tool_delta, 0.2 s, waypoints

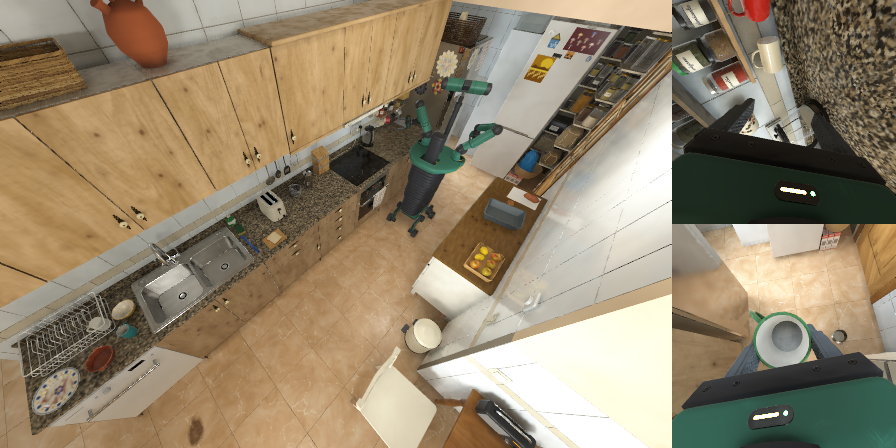R 1571 1468 2316, 36 84 41, 76 -2 -65, 72. L 774 1465 2677, -85 37 38, 3 74 -67, 98. Base. Camera 1690, 0 80 61, 100 0 0

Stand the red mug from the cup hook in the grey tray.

R500500499500499501491 L499500500499501500500 B593509500
